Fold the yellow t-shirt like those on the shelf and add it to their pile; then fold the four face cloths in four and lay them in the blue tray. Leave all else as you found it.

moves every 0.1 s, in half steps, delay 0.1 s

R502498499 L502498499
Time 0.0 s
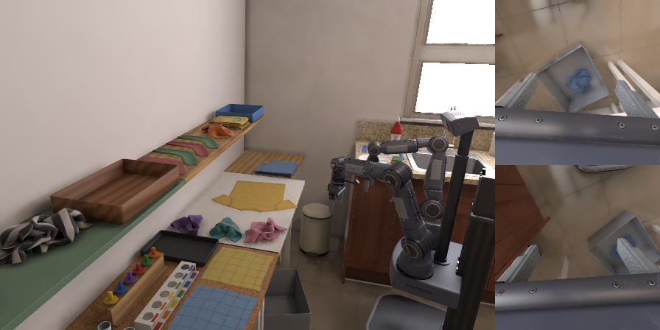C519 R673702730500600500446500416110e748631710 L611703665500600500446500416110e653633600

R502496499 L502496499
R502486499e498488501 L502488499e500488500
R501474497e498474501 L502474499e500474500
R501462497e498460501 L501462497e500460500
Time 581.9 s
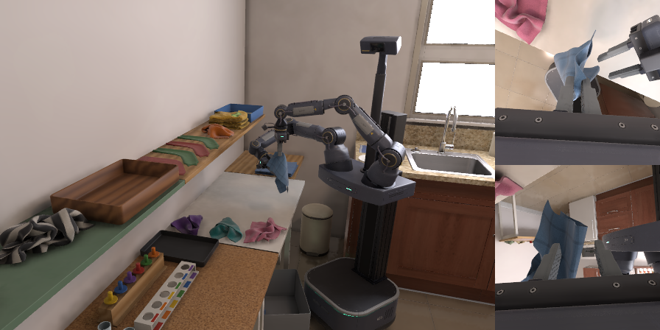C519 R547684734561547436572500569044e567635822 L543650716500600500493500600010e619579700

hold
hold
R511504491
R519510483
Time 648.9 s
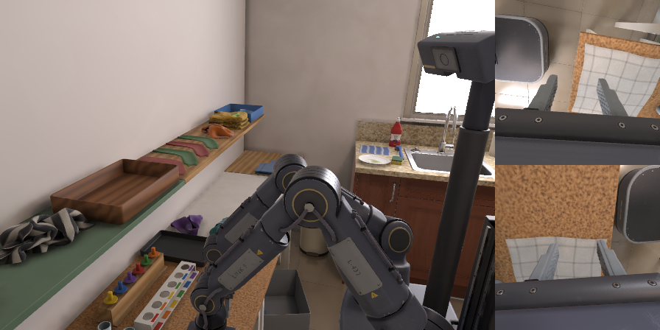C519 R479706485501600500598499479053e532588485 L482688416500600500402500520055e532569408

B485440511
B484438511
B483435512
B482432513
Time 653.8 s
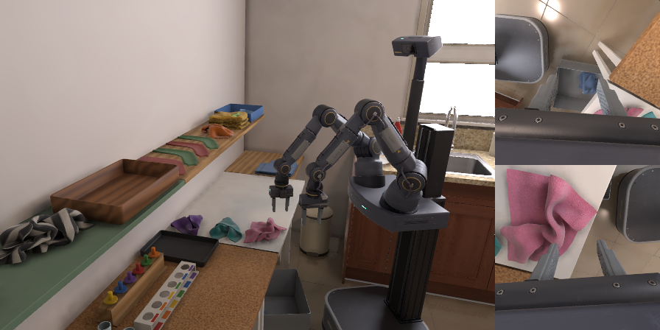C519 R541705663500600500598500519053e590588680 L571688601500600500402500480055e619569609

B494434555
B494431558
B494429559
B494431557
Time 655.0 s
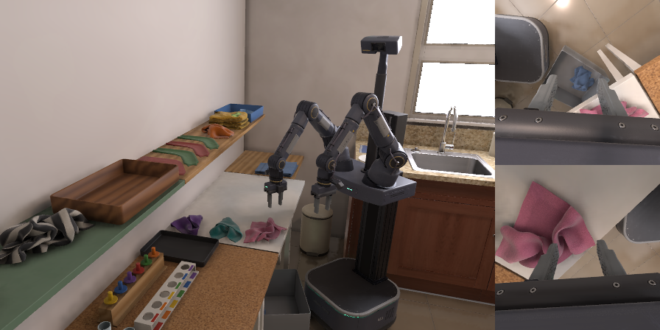C519 R536706676500600500586500551053e576588709 L585688627500600500415500448055e628569652

hold
hold
hold
hold
R500472530499504503500
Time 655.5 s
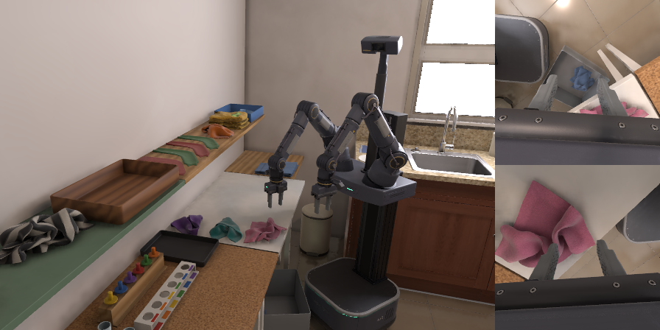C519 R536706675500600500586500551053e576588709 L585688627500600500415500448055e628569652

R498446562501510506500
R498432577501512508500
R500434576501512508500
R498434577501512506500
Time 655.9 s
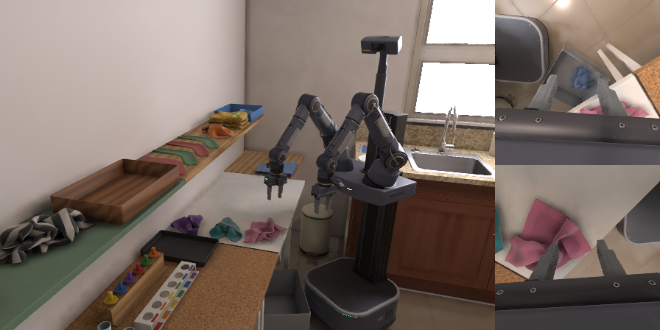C519 R536694689495600501589504545053e580576719 L585688627500600500415500448055e628569653

R498434577501512506500
R498434577501512506500
R498432577501512508500
R497434575501512508500e540458553
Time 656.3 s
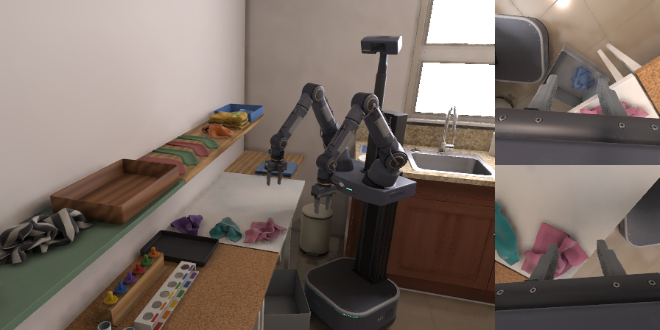C519 R535682703491600501592508538053e587565731 L585688627500600500415500448055e628569652

R498432577501512508500e543460555
R497434575501512506500
R497434575501512506500
R496434578501514508500
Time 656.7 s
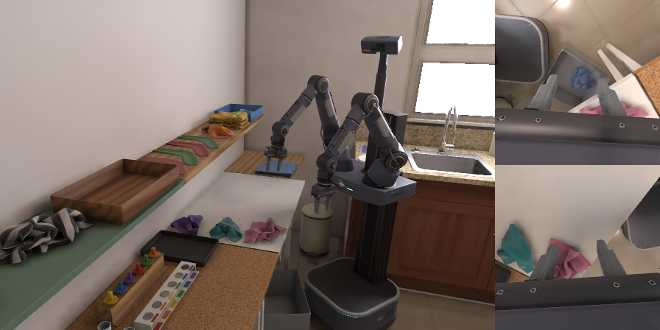C519 R534667720485599502595513529053e596557745 L585688627500600500415500448055e628569652

R498434577501514508500
R498434577501512508500
R500434576501512508500
R498434577503512507500
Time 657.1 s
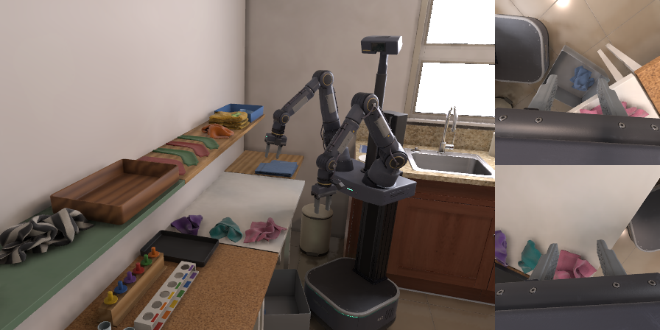C519 R533654736480598504596519520053e604553762 L585688627500600500415500448055e628569652

R498432577501512508500
R497432575501512506500
R498432577501512508500
R497432580502514510500
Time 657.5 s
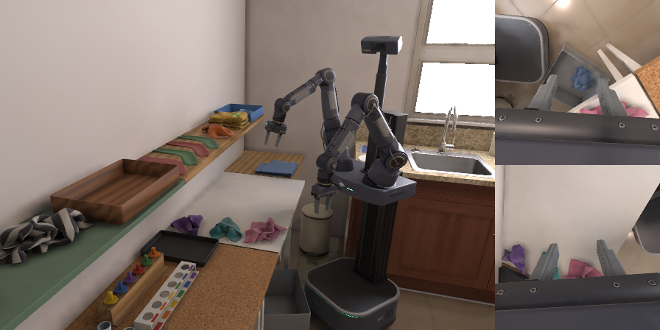C519 R532640751475597506596524512053e610555786 L585688627500600500415500448055e628569652

R494432583504514514500
R491432582504514514500
R491430582504512516500e521542576
R493430581504512516500e524538561
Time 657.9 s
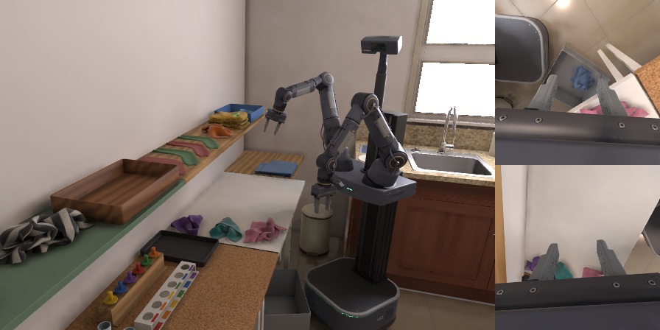C519 R531626768467594510594533504053e614565807 L585688627500600500415500448055e628569652

R495430580504514514500e524532546
R493430581504514514500e525524533
R494430583504514516500e524520527
R494430583506512515500e523516523
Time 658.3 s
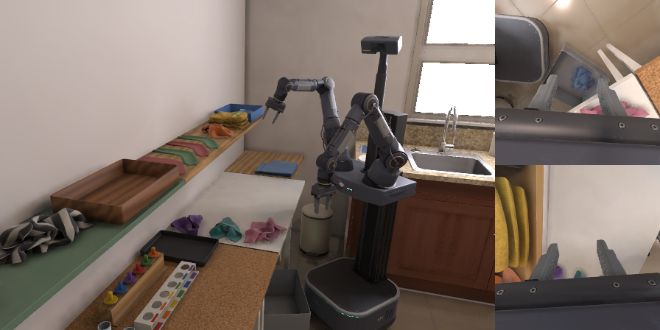C519 R529614783460590515591541497053e620571815 L585688627500600500415500448055e628569652

R494430583504514514500e520514516
R493430581504514514500e518510512
R494430583504514516500
R495430580504512516500
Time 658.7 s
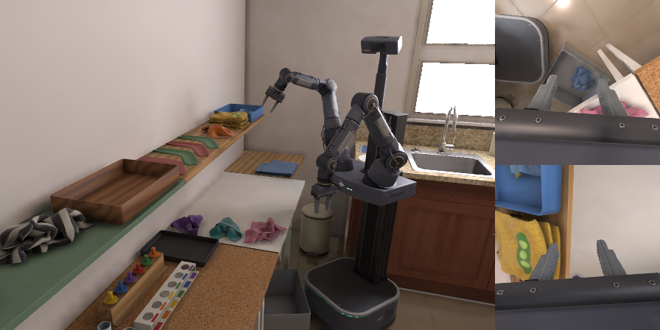C519 R527600800453586522586550489053e623574818 L585688627500600500415500448055e628569652

R491438580503512512500
R467472571506510498500e475482478
R445512560508508483495e443466457
R438528548508506477500e424474459
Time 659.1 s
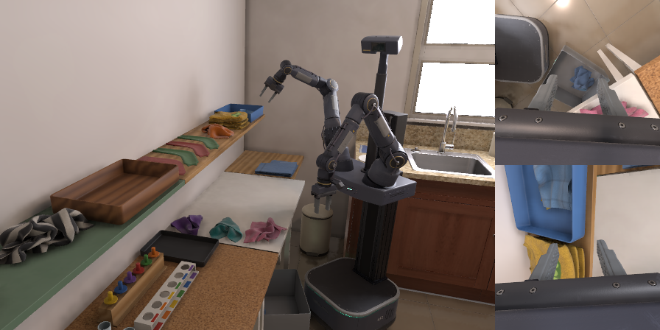C519 R521593817455585529585551484053e619570814 L585688627500600500415500448055e628569652

R445526543506506478500e418490472
R452522540505504481497e417506483
R452522540506504482500e412522492
R451522538506504482500
